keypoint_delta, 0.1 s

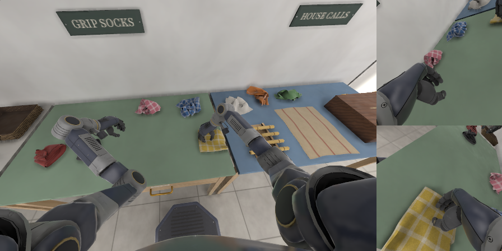R 119 672 410, 21 98 -5, -97 20 -10, 26, tips 15 26 124, 21 67 125, 4 67 125, -12 68 122, -28 70 109. L -363 550 383, 3 100 8, -36 9 -93, 21, tips 15 -29 124, 21 -65 125, 4 -65 125, -13 -65 122, -27 -67 109. Base. Camera 1493, 0 79 61, 100 0 0

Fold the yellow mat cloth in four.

R500499500504498500495500500t500499500i500502500m500503500r500502500l500502500 L500500500499500496502500504t500500500i500500500m500500501r500500500l500500500 B500500500
